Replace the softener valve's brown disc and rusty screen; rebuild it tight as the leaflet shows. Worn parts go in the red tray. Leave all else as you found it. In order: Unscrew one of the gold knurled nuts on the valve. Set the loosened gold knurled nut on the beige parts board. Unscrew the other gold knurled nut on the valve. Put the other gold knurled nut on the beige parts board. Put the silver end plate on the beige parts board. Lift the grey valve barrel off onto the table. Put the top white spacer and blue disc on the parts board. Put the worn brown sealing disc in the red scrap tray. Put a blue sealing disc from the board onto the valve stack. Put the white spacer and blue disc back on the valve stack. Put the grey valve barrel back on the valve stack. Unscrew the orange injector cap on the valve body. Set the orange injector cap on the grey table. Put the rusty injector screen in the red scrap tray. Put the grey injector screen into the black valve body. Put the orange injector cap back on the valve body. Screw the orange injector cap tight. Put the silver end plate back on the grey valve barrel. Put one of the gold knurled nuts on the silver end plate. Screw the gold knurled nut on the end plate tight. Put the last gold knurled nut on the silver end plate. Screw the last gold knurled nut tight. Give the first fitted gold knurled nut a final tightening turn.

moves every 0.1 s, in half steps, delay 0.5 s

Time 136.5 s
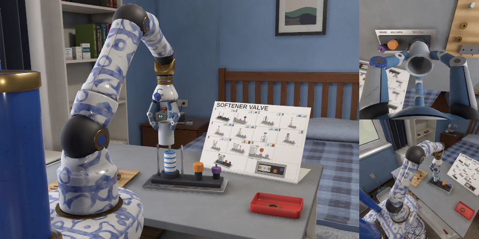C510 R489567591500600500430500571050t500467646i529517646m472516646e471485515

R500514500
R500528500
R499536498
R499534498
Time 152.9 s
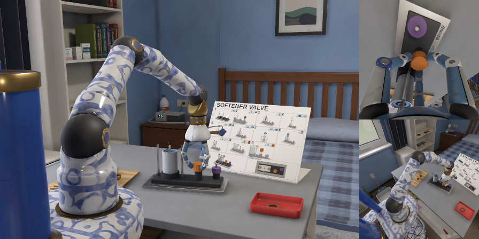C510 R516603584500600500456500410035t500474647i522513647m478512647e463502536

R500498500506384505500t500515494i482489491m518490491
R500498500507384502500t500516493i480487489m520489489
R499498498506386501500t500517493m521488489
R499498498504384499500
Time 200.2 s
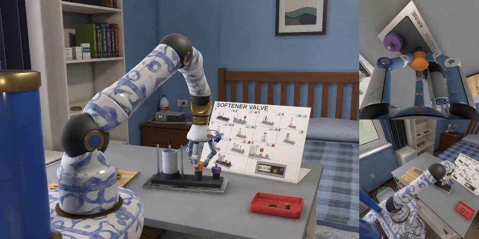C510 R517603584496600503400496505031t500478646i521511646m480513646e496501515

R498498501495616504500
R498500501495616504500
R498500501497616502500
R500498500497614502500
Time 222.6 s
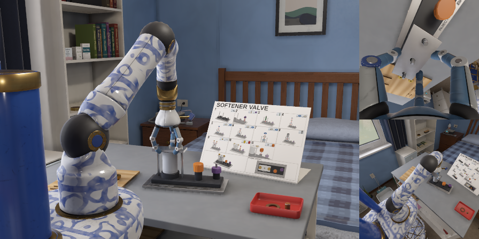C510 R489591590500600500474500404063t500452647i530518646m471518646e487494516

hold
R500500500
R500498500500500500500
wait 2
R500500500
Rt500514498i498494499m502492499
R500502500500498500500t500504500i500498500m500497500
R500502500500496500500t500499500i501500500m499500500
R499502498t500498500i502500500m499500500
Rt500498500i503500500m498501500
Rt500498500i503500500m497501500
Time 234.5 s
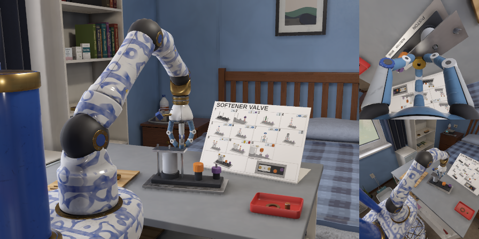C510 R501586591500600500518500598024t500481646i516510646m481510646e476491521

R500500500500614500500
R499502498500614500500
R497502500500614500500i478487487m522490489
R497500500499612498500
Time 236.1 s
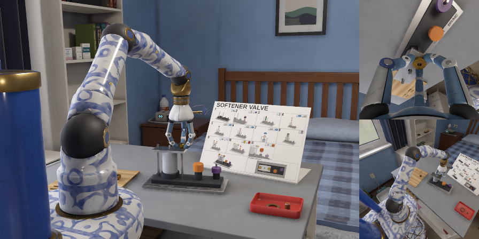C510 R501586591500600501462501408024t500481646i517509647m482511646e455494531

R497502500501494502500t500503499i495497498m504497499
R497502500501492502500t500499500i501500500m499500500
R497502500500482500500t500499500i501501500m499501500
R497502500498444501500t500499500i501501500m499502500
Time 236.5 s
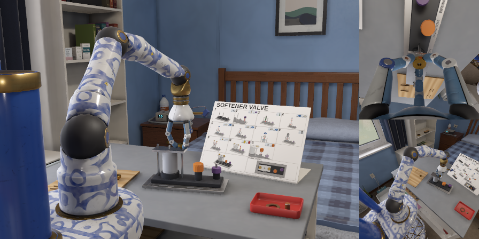C510 R501586591500600500441500419024t500481646i517509647m482510646e453496533

R497502500498404501500t500498500i501501500m498502500
R500500500500386500500t500494499i506503499m495503500
R500498500500382500500t500493499i506503499m496502500
R500498500500380500500t500495500
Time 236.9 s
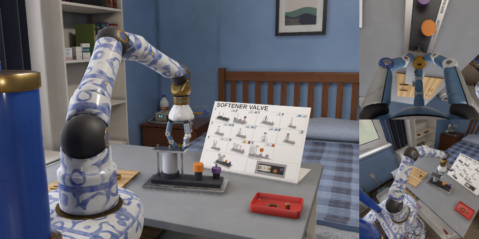C510 R501586591500600501447501415027t500479647i519510647m481510646e453495532

R502498499501382502500i502501500
R500498500501382502500
R500498500500382500500i499500500
R500500500500382500500
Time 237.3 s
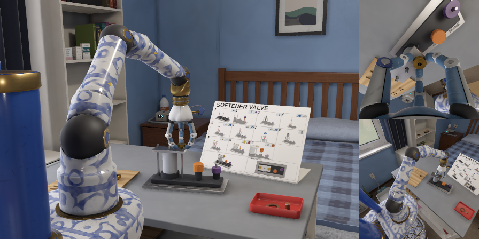C510 R501586591500600500522500402037t500474646i523513647m477513646e458493530

R500500500500382500500
R502500499501382502500
R500498500500382503500
R500498500498382501500
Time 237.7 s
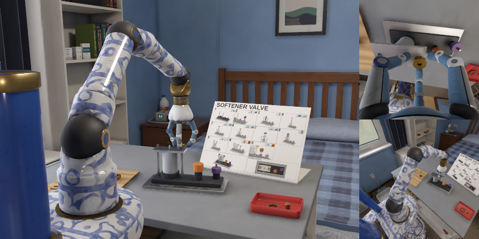C510 R501586591500600500589500455041t500472646i525514647m476514646e463492527

R500500500500382500500
R500500500500382500500
R500498500500382500500
R500500500500382500500
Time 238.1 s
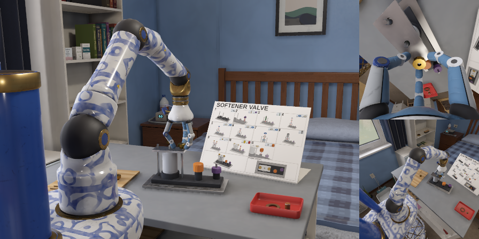C510 R501586591500600500592500540040t500472646i524514646m476514646e469491524

R500500500500382500500
R500500500500382500500
R500498500498382501500
R500500500498382501500
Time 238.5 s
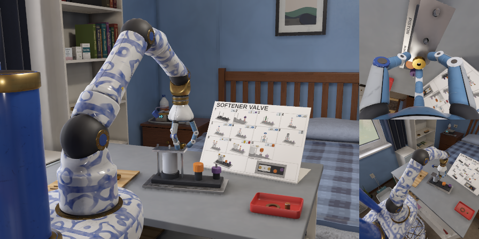C510 R501586591500600500527500596040t500472646i524514646m476514646e474491522

R500500500500382500500
R500500500501382502500
R499498498500382500500
R500500500500382500500
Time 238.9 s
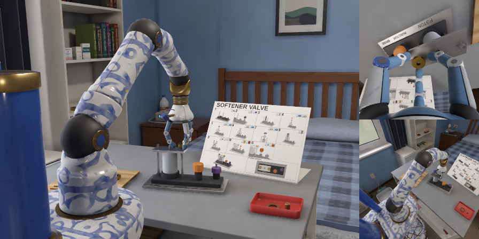C510 R501586591500600500443500582040t500472646i524514646m476514646e479492519

R500500500500382500500
R502500499500382500500
R502498499500382500500
R500500500500382500500
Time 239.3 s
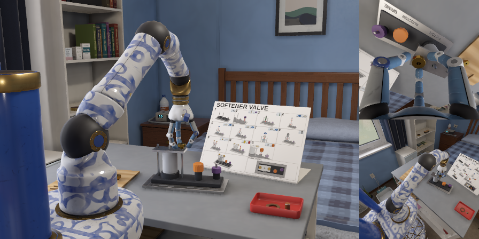C510 R501586591500600500400500508040t500472646i524514646m476514646e485493517

R500500500501390502500
R500500500501432502500
R500498500500476500500
hold
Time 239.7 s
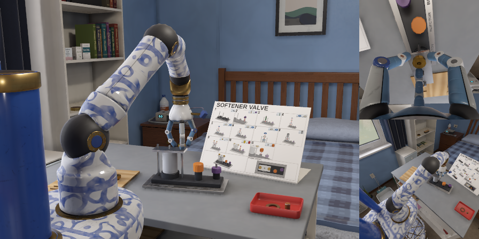C510 R501586591500600500430500428040t500472646i524514646m476514646e490496515

hold
Rt500502500i498499500m502499500
R500500500500502500500t500505500i496497500m504498500
R500500500500504500500
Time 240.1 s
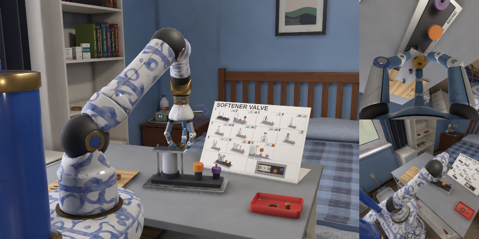C510 R501586591500600500476500403040t500472646i524514646m476514646e494498514

Rt500505500i496497500m504498500
R500500500500504500500t500505500i496498500m504497500
R500500500500504500500t500505500i496498500m504497500
R500498500500506500500t500505500i499500500m504497500
R500500500500516500500t500503498i494497497m505497497
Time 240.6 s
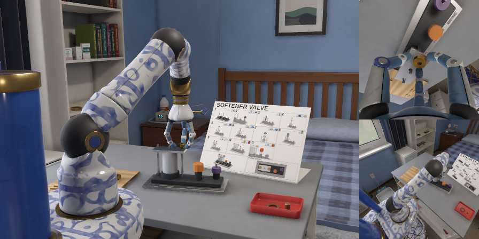C510 R501586591500600500475500403035t500475646i522513646m478513647e494498514

R502500499500554500500t500509495i486492493m513492493
R502500499500594500500t500514493i480489489m518489489
R502498499500614500500t500512495i483492492m515491492
R502498499500618500500t500513494i482491490m517490490
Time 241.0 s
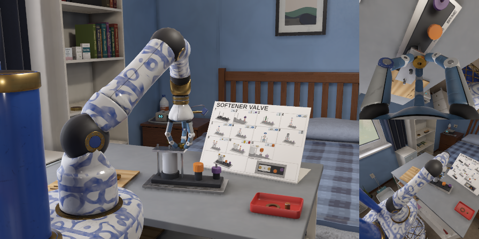C510 R501586591500600500472500404027t500479647i520511647m482511647e493498514

R502498499500618500500t500515493i480490489m519488489
R500498497500618500500i479490488m519488488
R500498497499618498500
R499498498499618498500
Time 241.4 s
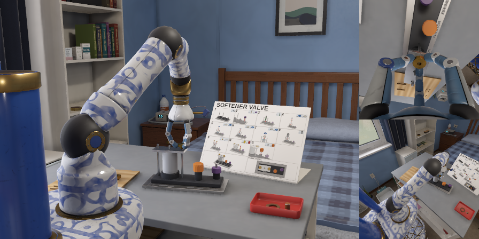C510 R501586591500600500430500428024t500481646i519510646m483510646e490496515

R499498498500618500500
R499498498500618500500
R499498498500618500500
R499498498500618500500
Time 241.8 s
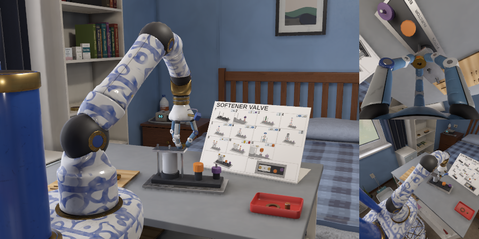C510 R502586591500600501400500508024t500481646i518510646m483510646e484493517

R499498498500618500500
R497498500500618500500
R497498500500618500500
R497498500500618500500
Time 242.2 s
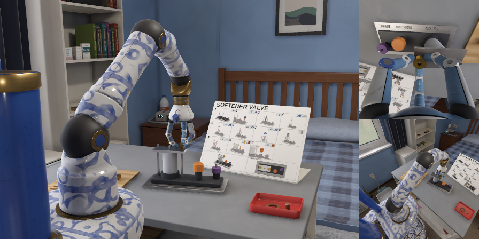C510 R502586591500600500443500582024t500481646i518510646m483510646e478491520

R497498500500618500500
R497498500500618500500
R497498500500618500500
R498498501502618499500
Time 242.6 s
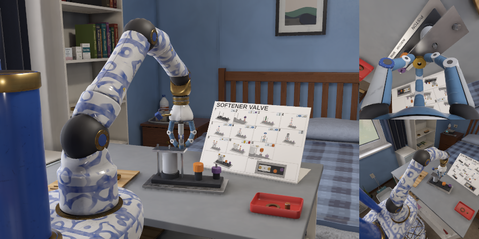C510 R501586591500600500516500599024t500481646i518510646m483510646e474491522

R498498501502618499500e482500509
R498498501500618500500i479490489m519487488
R498498501500618500500
R498498501500618500500
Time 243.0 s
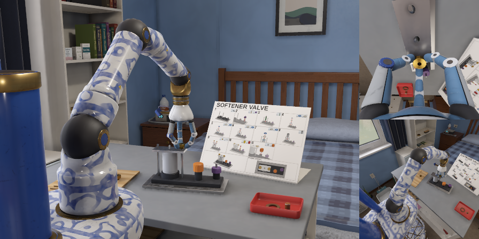C510 R501586591500600500591500541024t500481646i518510646m483510646e467491525

R500498500500618500500
R500498500500616500500
R500498500499616498500
R500498500499618498500
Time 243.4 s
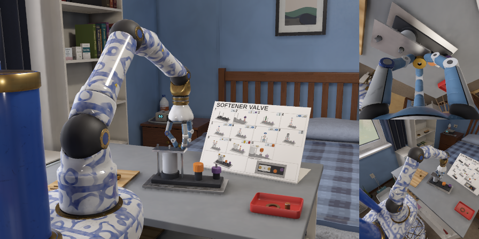C510 R501586591500600500594500466024t500481646i518510646m483510646e464491526

R500498500500618500500
R500498500500610500500
R500498500500570500500
hold
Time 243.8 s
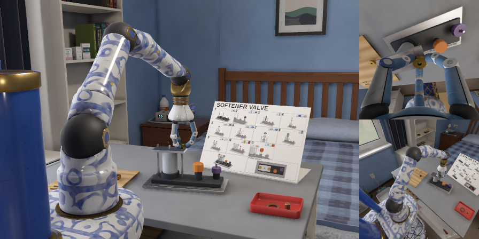C510 R501586591500600501523501403024t500481646i518510646m483510646e457493530

R500498500500504500500
hold
hold
R499498498500498500500t500511495i483493492m515490492
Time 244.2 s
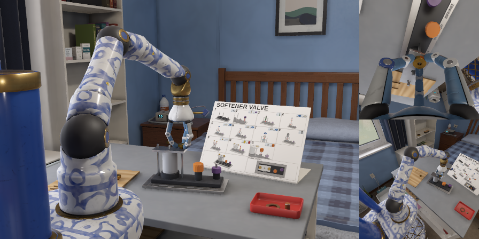C510 R501586591500600501445500416024t500481646i518510646m483510646e453495533

R499498498500496500500t500504499i494497498m505496498
R499498498500492500500t500499500i501500500m500501500
R499498498500484500500t500499500i501501500m499501500
R499500498500446500500t500499499i501501499m499501499
R499500498500406500500t500499499i502501499m498501499
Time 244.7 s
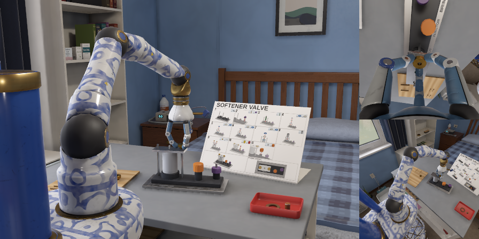C510 R501586591500600501441500419024t500481646i518510646m483510646e453496533

R502500499500386500500t500495500i504502500m495503500
R500498500500382500500t500494500i504502500
R500498500500380500500i503502501
R500500500500382500500t500498500
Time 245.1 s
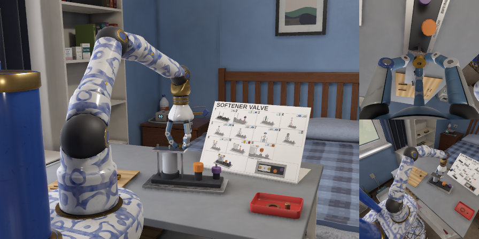C510 R501586591500600501447500415028t500479647i520511647m482511646e453495532

R502500499500382500500m499501500
R502498499500382500500
R500498500500382500500
R500500500500382500500
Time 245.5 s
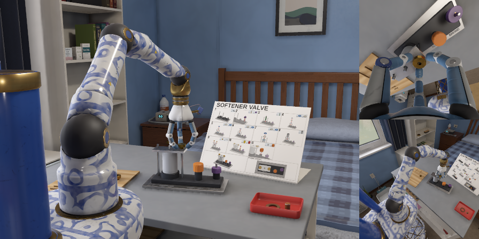C510 R501586591500600500532500405037t500473646i523513646m478513646e459493529

R500500500498382501500
R502500499498382501500
R500500500501382502500
R500498500501384502500
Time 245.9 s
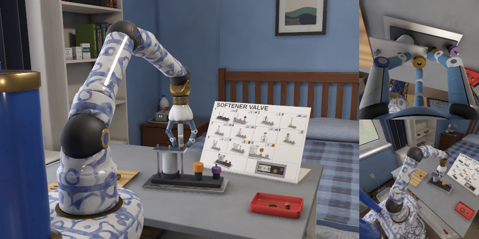C510 R501586591501600500594500465040t500472646i524514647m476514646e464491526

R500498500500382500500
R500500500500382500500
R500500500500382500500
R500500500500382500500
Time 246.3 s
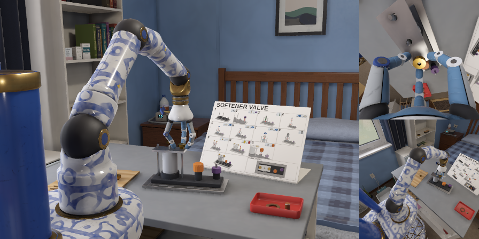C510 R501586591500600500587499550040t500472646i524514647m476514646e470491523

R500500500500382500500
R500500500500382500500
R500500500500384500500
R500500500500384500500
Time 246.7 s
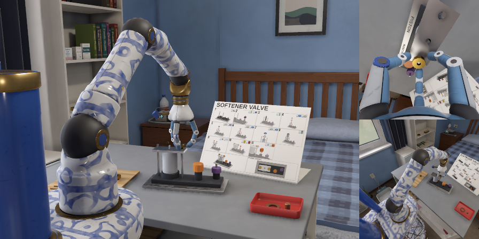C510 R501586591500600501527499596040t500472646i524514647m476514646e474491522

R500500500500382500500
R499500498500382500500
R502500499500382500500
R502500499500382500500
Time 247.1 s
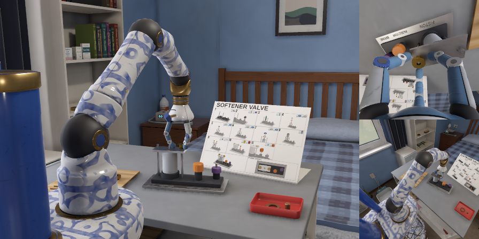C510 R501586591500600501434499575040t500472646i524514647m476514646e481492519

R500498500500382500500
R500500500502382499500
R500500500502382499500
R499500498500390500500
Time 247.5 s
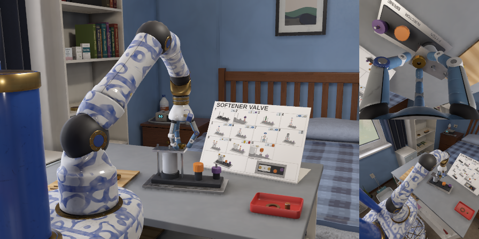C510 R501586591500600500400500509040t500472646i524514647m476514646e485493517

R499500498500430500500
hold
hold
hold
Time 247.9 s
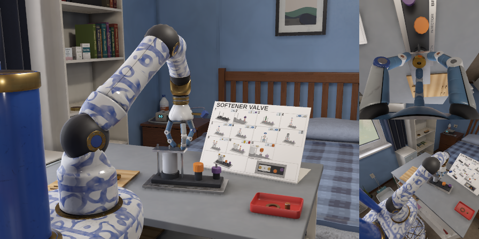C510 R501586591500600500430500429040t500472646i524514647m476514646e490496515

R501500502t500504501i495497500m503498501
R502500503500502500500
R501500502500504500500t500505500m504497500
Rt500506500i495497500m505497500
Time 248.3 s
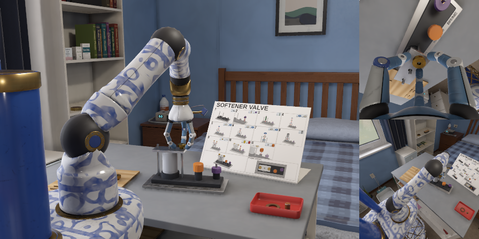C510 R501586591500600500476501403040t500472646i524514647m476514646e494497514

R500498500500504500500t500506500i495497500m505497500
Rt500505500i495497500m505497500
R500500500500506500500t500502499i497499499m502498499
R500500500500516500500t500507496i489494494m510494494
R500500500500554500500t500514493i481490489m518489489
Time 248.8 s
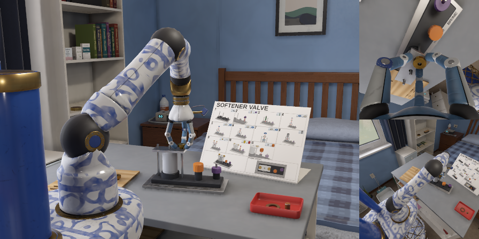C510 R502586591500600500474501403031t500477647i520511647m479512647e494498514

R500500500500594500500t500518491i477487486m523487486
R500498500500614500500m521487487
R500498500500618500500
R500498500500618500500t500516492
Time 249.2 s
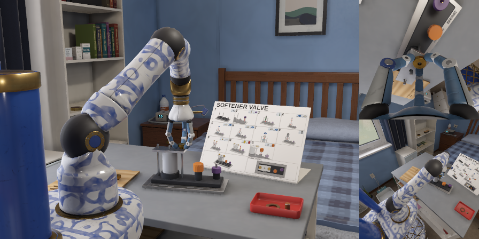C510 R502586591500600500470501405026t500480647i518510648m481511648e493497514

R499498498500618500500i477489486
R499498498500618500500
R499498498500618500500
R500498500500618500500
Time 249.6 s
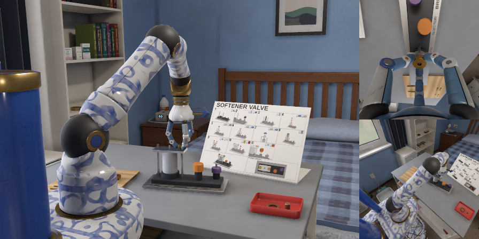C510 R502586591500600500416500445023t500482646i518509647m483511646e488495516

R500498500500618500500
R500498500500618500500
R500498500500618500500
R500498500500618500500
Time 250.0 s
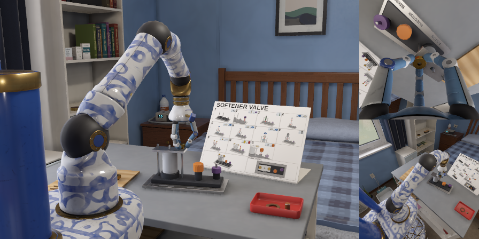C510 R502586591500600501405500530023t500481646i517509646m483510646e482492518

R500498500500618500500
R498498501500618500500
R500498500500618500500
R500498500500618500500
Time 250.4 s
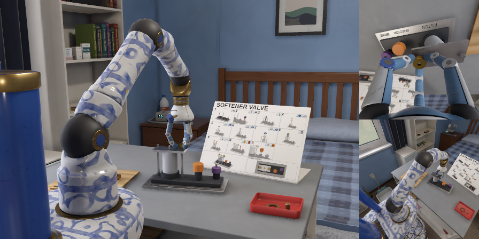C510 R501586591500600500452500588023t500481646i517510646m483510646e478491520

R500498500500618500500e480498507
R500498500500618500500
R500498500499618498500
R500498500499618498500
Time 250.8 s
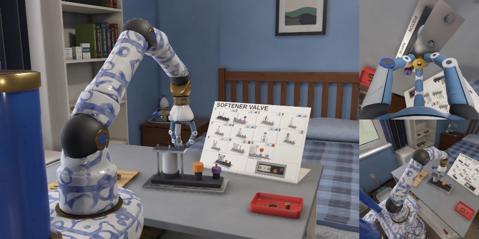C510 R501586591500600500538500593023t500481646i517509646m482510646e472491522

R500498500502618499500
R500498500502618499500
R500498500500618500500
R500498500500618500500
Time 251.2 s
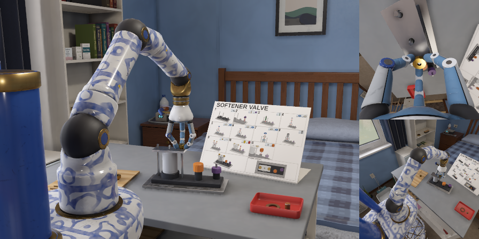C510 R501586591499600500598501520023t500481646i517510646m482510646e466491526

R500498500499618498500
R500498500499618498500
R500498500500618500500
R500498500500618500500
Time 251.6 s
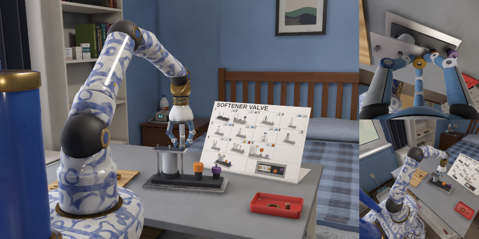C510 R501586591500600501578501437023t500481646i517510646m482510646e461492528

R500498500500610500500
R500498500499568498500
R500498500500524500500
R500498500500504500500
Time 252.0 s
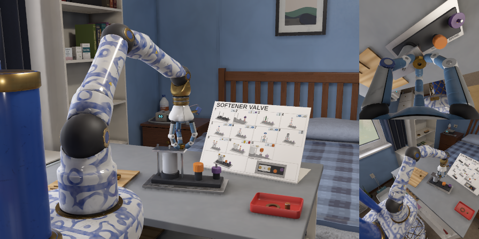C510 R501586591500600500512500401023t500481646i517510646m482510646e457494531

hold
hold
R499498498500498500500t500513494i483491491m516490492
R499498498500496500500t500504499i494497498m506497498
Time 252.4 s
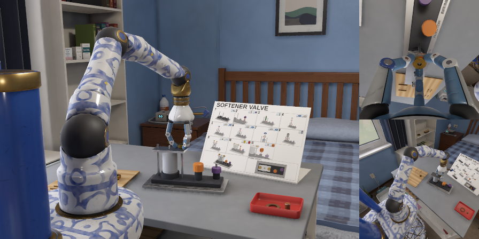C510 R501586591500600500442500419023t500482646i517510646m483510646e452496533

R499498498500492500500t500499500i501500500m500501500
R499498498500484500500t500499500i501501500m499501500
R499500498500446500500t500499499i501501499m499501499
R499500498500406500500t500498499i502501499m498501499
